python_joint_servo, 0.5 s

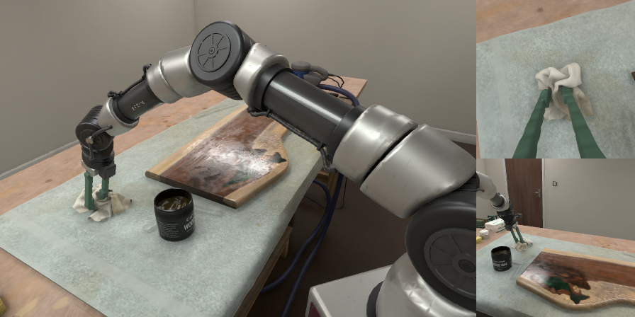R joints 66 70 34 63 129 -36 30, 535 -589 959, 24 -29 -92, -77 -64 0, 24. Torso joints 340. Camera 357 152 1483, -25 -82 -51, -96 28 1
arm.servo_j([1.143, 1.220, 0.591, 1.101, 2.252, -0.630, 0.517])
arm.gripper.move(0.024)
torso.move(0.340)

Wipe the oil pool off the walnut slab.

arm.servo_j([1.156, 1.193, 0.600, 1.130, 2.257, -0.631, 0.520])
arm.gripper.move(0.050)
